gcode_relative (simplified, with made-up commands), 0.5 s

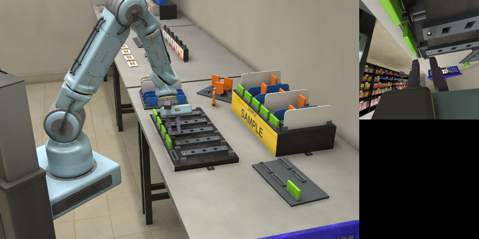R 356 -181 87, -26 -41 -87, 84 -54 0, 20. Base. Camera -619 -1114 765, 67 61 -42, 67 -74 -1

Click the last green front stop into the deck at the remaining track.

G91 G1 X8.2 Y-133.2 Z1.0 A2.6 B-1.6 C1.1 S19.8
